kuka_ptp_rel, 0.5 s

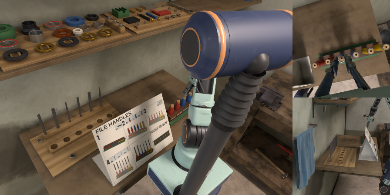R joints 37 31 -20 108 36 41 -87, 385 -366 165, 25 3 -97, 11 -99 0, 24. Torso joints 418. Base. Camera -199 480 942, 57 -50 -65, -60 -80 9

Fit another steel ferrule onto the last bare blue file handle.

PTP_REL {A1 0.02, A2 2.36, A3 -0.04, A4 0.42, A5 2.93, A6 -1.91, A7 -2.87}
GRIP(0.0)
